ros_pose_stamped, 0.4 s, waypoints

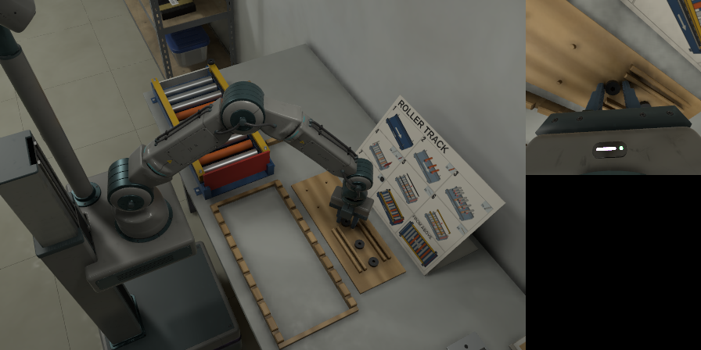R 599 -238 823, 0 0 -100, 63 -78 0, 33. Base. Camera 86 -785 1967, 25 56 -79, 91 -41 0
pose: {position: {x: 0.5993, y: -0.2382, z: 0.8228}, orientation: {x: 0.943, y: 0.333, z: 0.001, w: 0.000}}
gripper: {position: 0.0333}
base: {forward: 0.0000, left: 0.0000, turn_left: 0.000}

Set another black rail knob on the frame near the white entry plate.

pose: {position: {x: 0.5989, y: -0.2378, z: 0.8228}, orientation: {x: 0.943, y: 0.333, z: -0.001, w: -0.001}}
gripper: {position: 0.0163}
base: {forward: 0.0001, left: 0.0000, turn_left: 0.000}
